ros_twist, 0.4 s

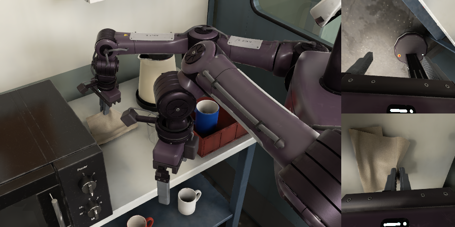R 699 -263 62, 17 -8 -98, 80 -56 19, 7. L 370 181 291, -1 0 -100, -13 -99 0, 110. Camera 288 661 866, 14 -76 -64, -98 -19 1

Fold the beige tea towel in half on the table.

right_twist: {linear: {x: 0.000, y: 0.000, z: 0.001}, angular: {x: 0.00, y: 0.00, z: 0.00}}
right_gripper: {position: 0.005}
left_twist: {linear: {x: 0.000, y: 0.001, z: 0.000}, angular: {x: 0.00, y: 0.00, z: 0.00}}
left_gripper: {position: 0.110}
